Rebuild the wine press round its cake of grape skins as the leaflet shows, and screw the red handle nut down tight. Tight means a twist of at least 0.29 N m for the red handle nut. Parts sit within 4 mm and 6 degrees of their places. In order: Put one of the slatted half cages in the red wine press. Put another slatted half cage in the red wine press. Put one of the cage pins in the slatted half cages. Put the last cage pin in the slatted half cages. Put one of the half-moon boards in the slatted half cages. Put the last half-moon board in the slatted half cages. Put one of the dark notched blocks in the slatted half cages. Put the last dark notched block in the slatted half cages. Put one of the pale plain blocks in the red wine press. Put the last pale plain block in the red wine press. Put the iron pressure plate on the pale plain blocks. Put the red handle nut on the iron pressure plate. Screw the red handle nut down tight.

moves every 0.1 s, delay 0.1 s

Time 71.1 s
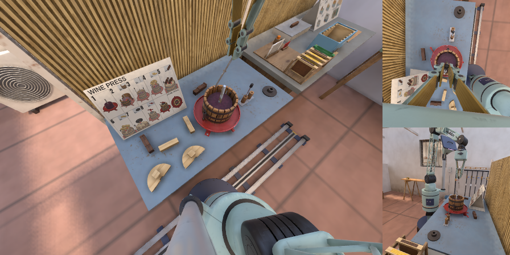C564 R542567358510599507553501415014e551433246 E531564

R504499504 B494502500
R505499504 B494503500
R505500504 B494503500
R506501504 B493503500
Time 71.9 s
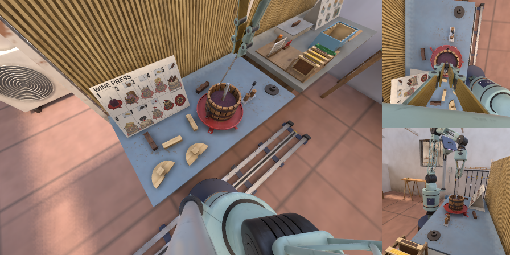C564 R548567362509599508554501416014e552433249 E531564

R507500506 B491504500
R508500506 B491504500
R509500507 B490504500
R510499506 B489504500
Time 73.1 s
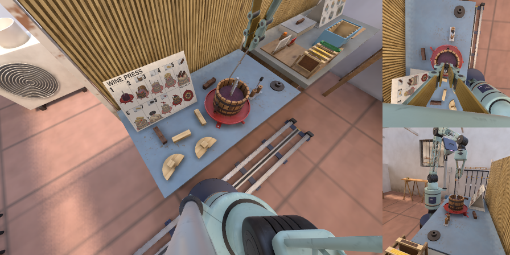C564 R560567371510599507553501416014e554435257 E531564

R512500509 B486506500
R512500509 B486506500
R512500508 B486506500
R513500509 B486506500
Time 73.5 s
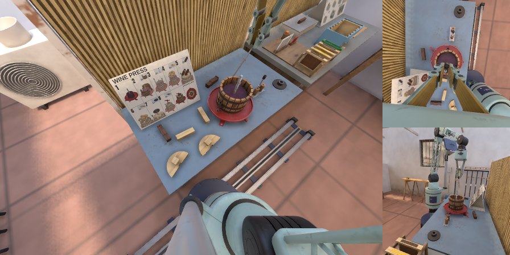C564 R565567375509599507553501415014e556436261 E531564

R513500509 B485506500
R514500510 B485506500
R513500509 B485507500
R513500510 B484507500
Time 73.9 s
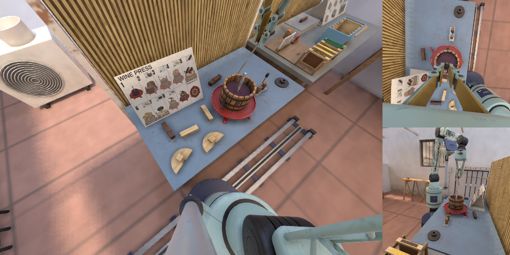C564 R571567379509599507553501416014e558437264 E531564

R513500510 B484506500
R514500510 B484507500
R514501511 B485507500
R514500510 B484507500
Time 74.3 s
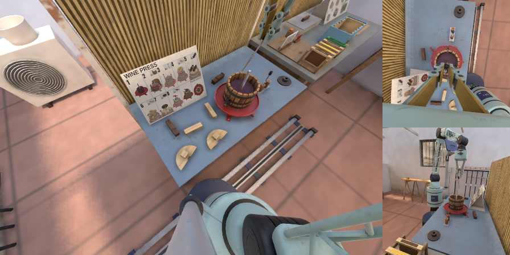C564 R577567383509599507554501416014e560438269 E531564

R515499510 B484507500
R514500510 B483507500
R514500511 B483506500
R514500511 B484507500
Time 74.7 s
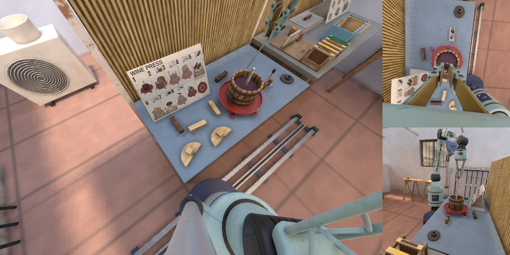C564 R582567387509599507554501416014e562439272 E531564

R515500510 B484508500
R514500510 B483507500
R514500510 B483506499
R514500511 B484507499
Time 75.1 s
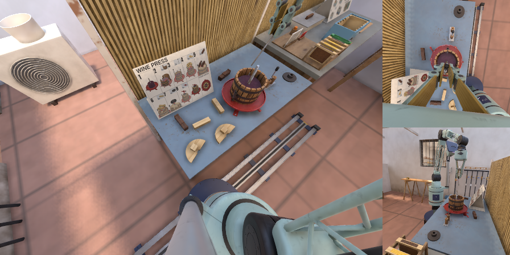C564 R589567392509599507554501416014e565442277 E531564

R515500511 B484507500
R514500510 B483507500
R514500510 B484507500
R513501511 B484507500
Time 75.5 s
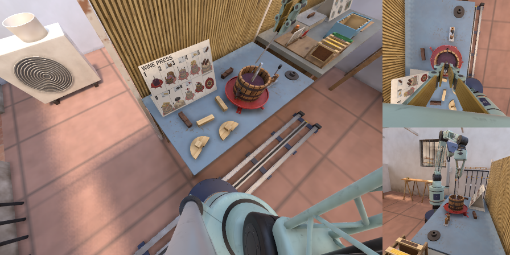C564 R596567397509599507554501416014e567444281 E531564

R515500510 B484507500
R514499510 B484507500
R514500510 B484506500
R514501510 B484506500
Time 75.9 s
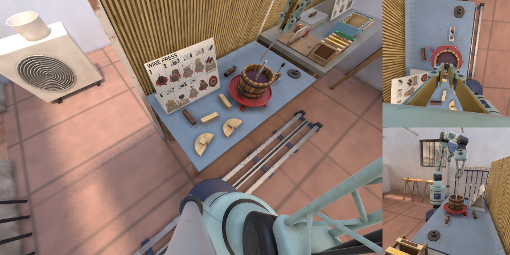C564 R602567401509599507554501416014e570446286 E531564

R514500510 B484507500
R514500510 B484507500
R514500510 B484507500
R513501510 B485507500
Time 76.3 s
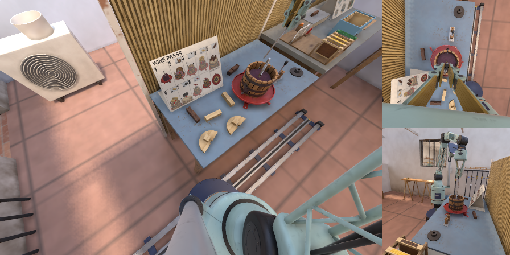C564 R608567406509599507554501416014e573448290 E531564

R512500510 B485506500
R513500509 B485506500
R513500509 B486506500
R512500509 B486506500
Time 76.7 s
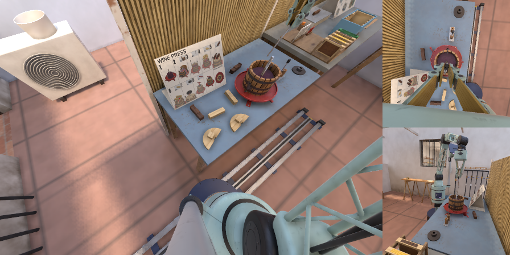C564 R613567410509599507553501416014e576451294 E531564

R513500509 B486506500
R511500509 B486506500
R512501508 B486506500
R512500508 B487505500
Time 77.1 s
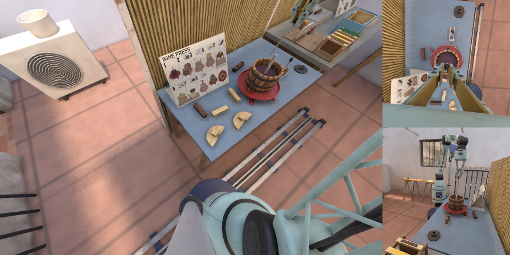C564 R618567413510599507553501416014e578453298 E531564

R512499508 B487505500
R511500508 B488505500
R509501508 B488505500
R510501507 B489505500
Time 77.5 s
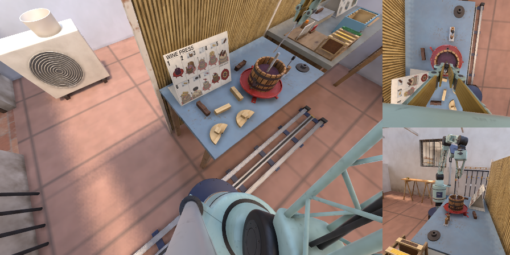C564 R623567417510599507553501415014e581456301 E531564

R510500507 B489505500
R510499507 B489505500
R510500507 B489505500
R508500507 B490504500
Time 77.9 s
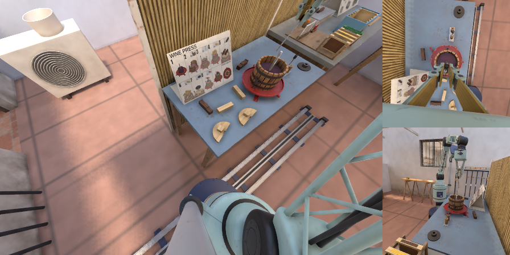C564 R627567420510599507554501416014e584458304 E531564

R508500505 B490504500
R508500506 B491504500
R508500506 B491504500
R507501506 B492503500
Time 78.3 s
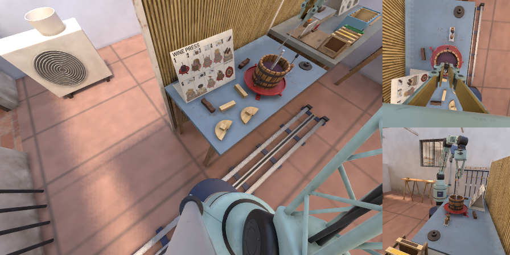C564 R631567422510599507553501415014e585460306 E531564

R506500505 B492503500
R507500504 B493503500
R506500504 B493503500
R506500504 B494503500
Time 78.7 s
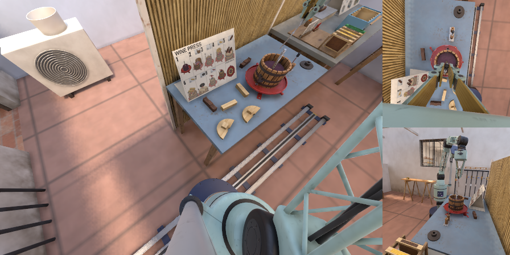C564 R633567424510599507553501416014e587462309 E531564

R505499504 B494503500
R505500503 B494502500
R504500502 B495502500
R504501503 B496502500
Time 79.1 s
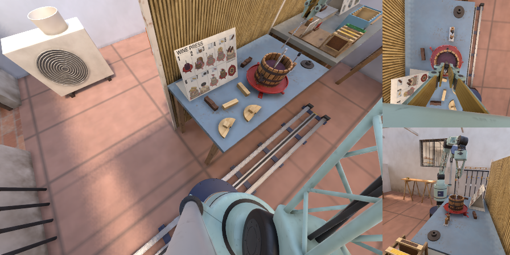C564 R635567426510599508554501416014e588463310 E531564

R503501503 B496501500
R503500502 B497501500
R502499502 B498502500
R502500502 B498501500
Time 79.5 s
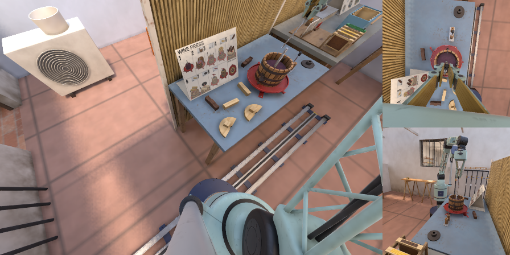C564 R637567427510599508554501416014e589464311 E531564

B498500500
R501500500
R500500501 B499501500
hold
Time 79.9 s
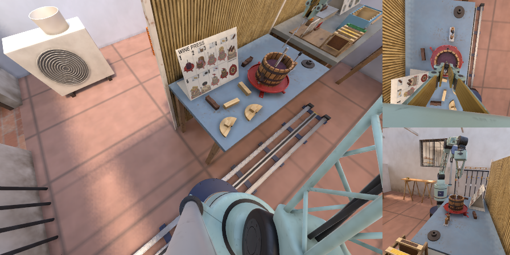C564 R637567427510599508553501416014e589464311 E531564

hold
hold
hold
R497493498501500499500
R494488495502499497500
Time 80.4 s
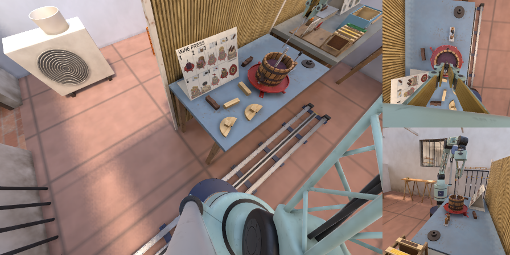C564 R637567427510599508553501415014e589463310 E531564

R486491488504499493500
R480501483506499490500
R474511479508498488500
R473519478508498488500
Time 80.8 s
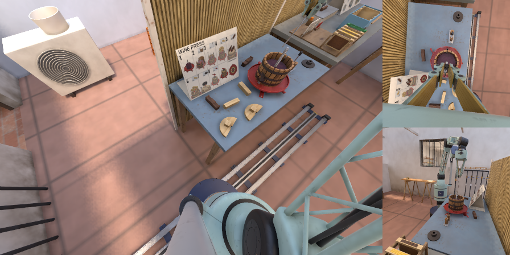C564 R631565422521597515555501416014e578453298 E531564

R472529478508498488500
R473535478508498488500
R476540480507498490500
R479543484505498492500
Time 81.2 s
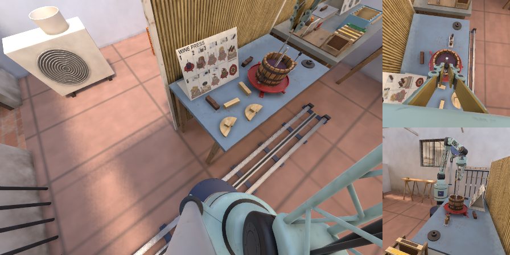C564 R620578413538588528558502418014e568446287 E531564

R485541489503499495500
R491536493502499498500
R496527496
R499518498
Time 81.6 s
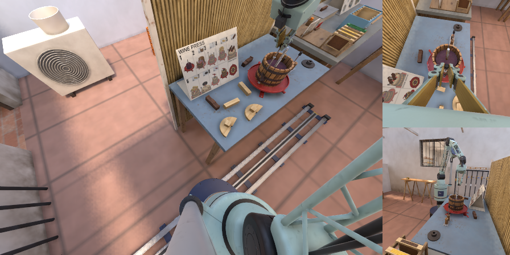C564 R614595408544583534559502420014e565448291 E531564

R500507499
R500502500
hold
R500500500
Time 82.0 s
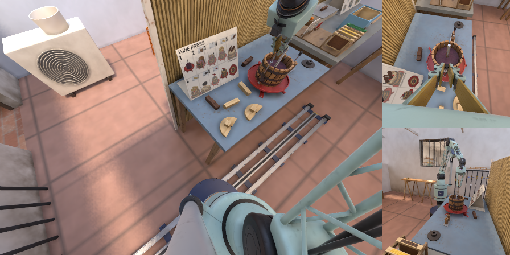C564 R614598408543584534559502420014e566449292 E531564

hold
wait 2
R502503501499500499500
R504505502
R504508502
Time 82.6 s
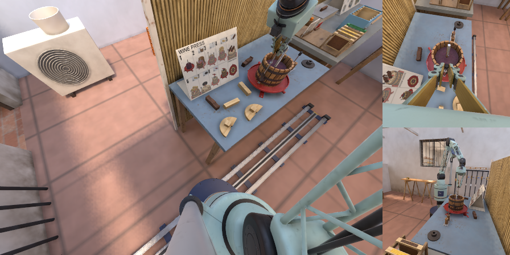C564 R615599409543584533559501420014e566450294 E531564

R502509501
R500512501500500500500
R500514500
R500518500
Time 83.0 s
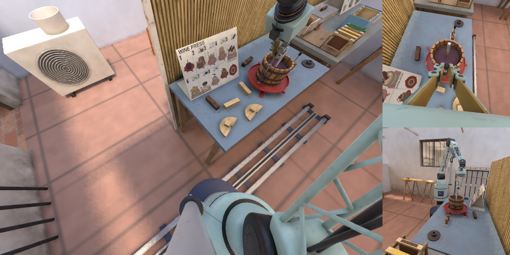C564 R615604409543584533559501420014e567451297 E531564

R500523500
R500526500
R500524499
R499520499
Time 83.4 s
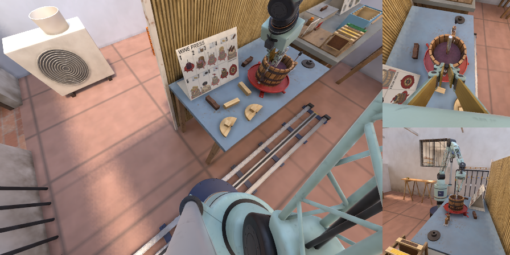C564 R615614409543584533559501419014e567455304 E531564

R499516500
R500511500
R500508500
hold
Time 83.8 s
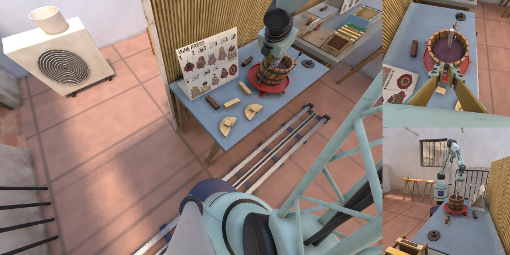C564 R615620409543584533559501420014e568458307 E531564

hold
hold
R500501500500500500516
hold
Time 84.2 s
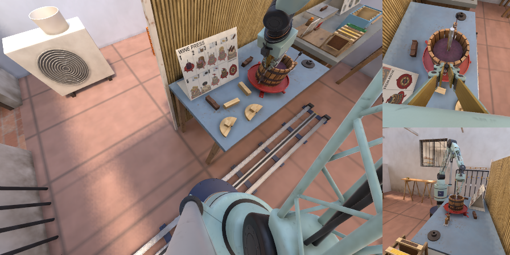C564 R615620409543584533559501420014e568458307 E531564

hold
hold
hold
hold
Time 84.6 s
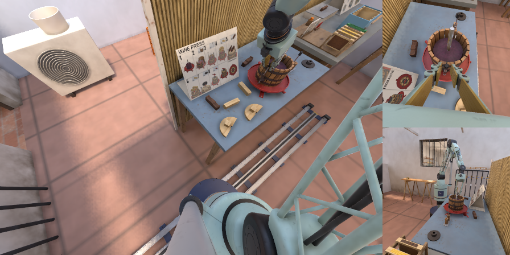C564 R615620409543584533559501420030e568458307 E531564

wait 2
R500492500
R501482500
R504466502
R510456506499499501500
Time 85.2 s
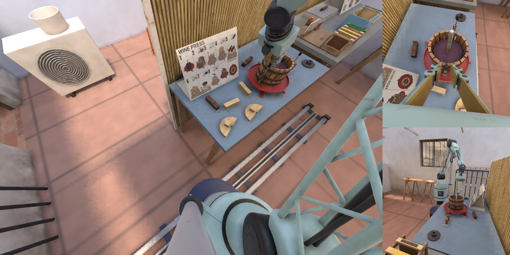C564 R615615409543584533559501420030e567455303 E531564

R522453512499497501500
R535459520499495501503
R545471527498493501500
R551481530499493501503
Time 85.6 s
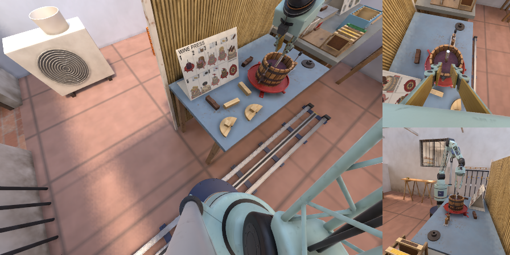C564 R626596416540585534564500423033e574452297 E531564

R554491532500492501500
R555497532500492501500
R556503532500492500500
R555509531501492499500
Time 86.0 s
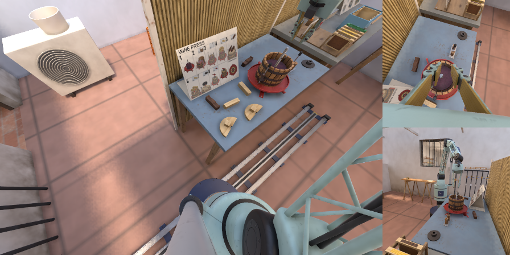C564 R648592429533588535572500431035e588460305 E531564

R554514530501493499500
R552519529501493499500
R548526528501493499500
R542529524501494499500
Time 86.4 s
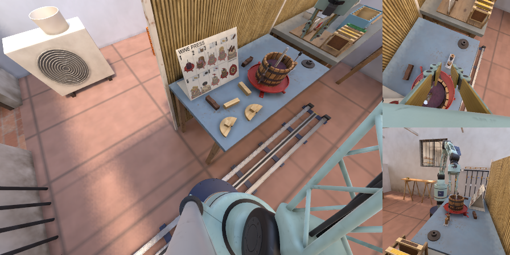C564 R670599442528589536580500440035e603474317 E531564

R531531518502496499500
R521530511502498499500
R511522505
R504515502502499498500
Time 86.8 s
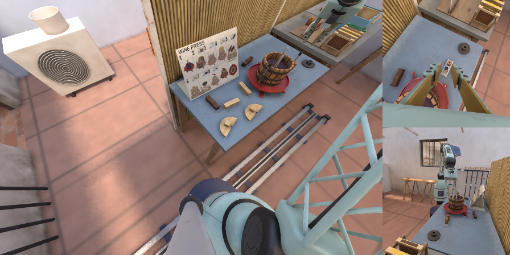C564 R682611449525589537583500444035e612484324 E531564

R500508499
hold
hold
hold
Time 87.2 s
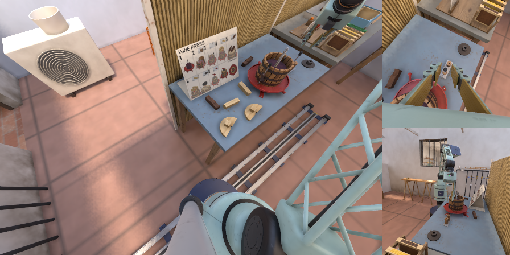C564 R683614449526589539583500445035e612484324 E531564

hold
R500506500
R500513500
R500520501500501500500
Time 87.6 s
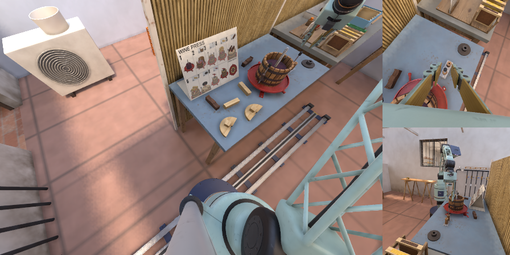C564 R683615449526588539583500445035e612485325 E531564

R500523500
R500523500501500500500
R500521500
R500516500
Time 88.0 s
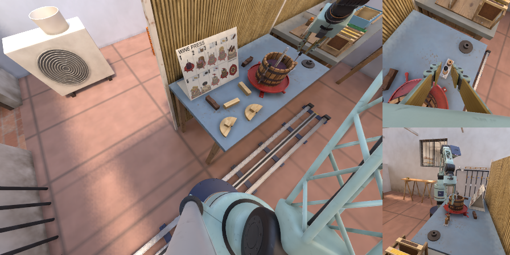C564 R683625449526588539583500444035e614488328 E531564

R500511500
R500504500
hold
hold
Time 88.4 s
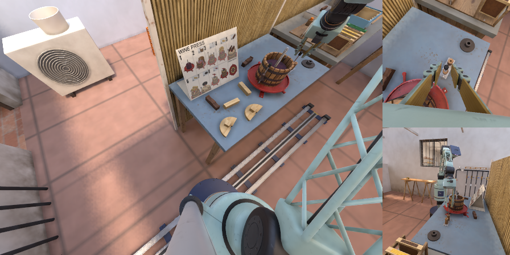C564 R683629449526588539583500444035e614490329 E531564

R500499500500500500472
hold
R500500500
hold
hold
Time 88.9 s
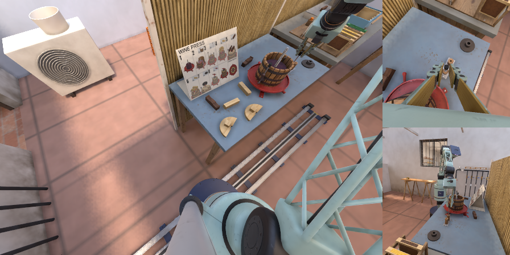C564 R683629449526588539583500444015e614490329 E531564

hold
hold
hold
R500493500
R500484500
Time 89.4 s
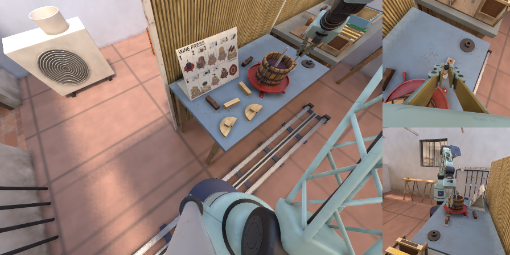C564 R683628449526588539583500444014e614489328 E531564

R500475500
R500472500
R499468499
R495464498
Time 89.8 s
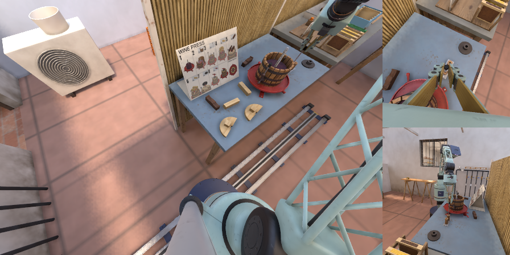C564 R682616449526588539583500444014e612484324 E531564

R482460493
R468460487500500501500
R458463483
R457474482499500502500
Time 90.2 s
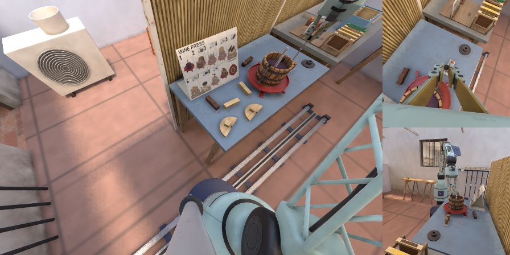C564 R671599444526587541583501444014e603472315 E531564

R461487484
R468496486499500502500
R481505492
R492508497
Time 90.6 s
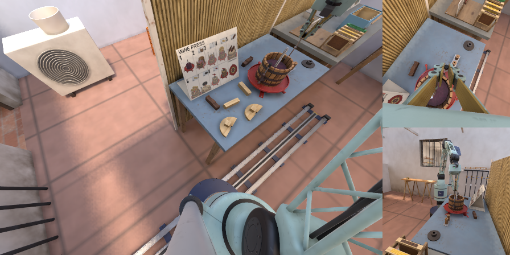C564 R657596438526587541583502444014e595464309 E531564

R499507499
hold
hold
hold
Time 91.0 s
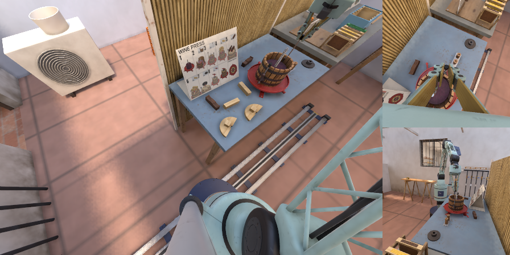C564 R657598438524588540583503444014e595465310 E531564

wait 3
R499504500
R498509500
R499512500
R500512500
